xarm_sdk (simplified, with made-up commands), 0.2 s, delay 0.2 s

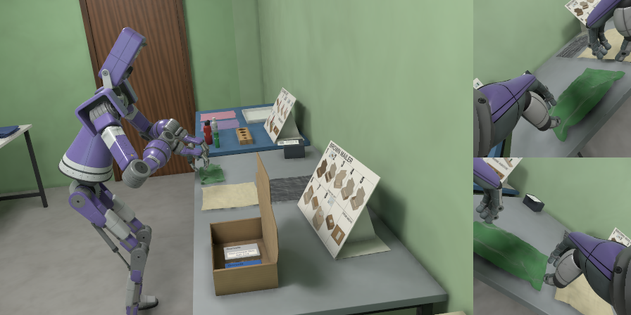R 445 -101 80, 23 1 -97, 97 2 23, 24, tips 15 27 124, 21 67 126, 4 66 125, -12 67 122. L 451 81 74, 21 -5 -98, -94 27 -21, 24, tips 15 -27 124, 21 -67 125, 4 -66 125, -12 -67 122. Base. Camera 483 -2033 779, 7 94 -33, 99 -10 -9
right.set_servo_cartesian([445.0, -101.4, 79.8, 167.0, -0.2, 91.0])
right.set_gripper_position(214)
right.move_thumb(15.2, 27.3, 124.3)
right.move_index(20.7, 66.5, 125.8)
right.move_middle(4.1, 66.4, 125.3)
right.move_ring(-12.4, 67.0, 121.9)
left.set_servo_cartesian([451.2, 81.4, 74.3, -167.7, 0.7, -106.1])
left.set_gripper_position(213)
left.move_thumb(15.1, -27.3, 124.1)
left.move_index(21.0, -66.6, 125.4)
left.move_middle(3.9, -66.0, 125.2)
left.move_ring(-12.4, -67.1, 122.0)
base.move(0.0, 0.0, 0.0)

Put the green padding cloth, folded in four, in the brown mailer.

right.set_servo_cartesian([448.0, -119.4, 94.9, 168.6, -0.1, 92.8])
right.move_thumb(15.1, 26.9, 124.2)
right.move_index(21.1, 66.1, 125.9)
right.move_middle(4.1, 66.8, 125.1)
right.move_ring(-12.4, 66.7, 122.1)
left.set_servo_cartesian([461.5, 74.3, 84.8, -170.6, 0.6, -121.1])
left.set_gripper_position(212)
left.move_thumb(14.8, -26.8, 124.4)
left.move_middle(3.8, -65.9, 125.2)
left.move_ring(-12.4, -67.2, 121.9)
base.move(-0.1, 0.1, 0.0)
